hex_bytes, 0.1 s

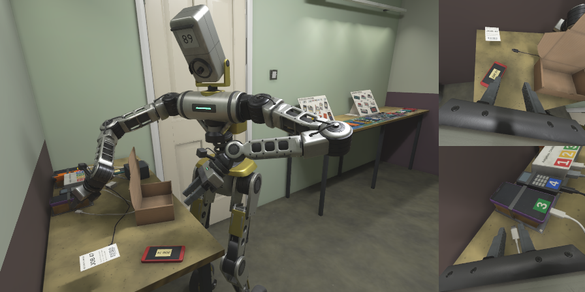R -579 472 841, -70 68 22, 30 0 95, 27. L -112 369 673, -75 64 -17, -22 0 98, 46. Base. Camera 523, -1 29 96, 100 3 0

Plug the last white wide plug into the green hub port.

7B380784C81980680CC22800800800800800800943800800800
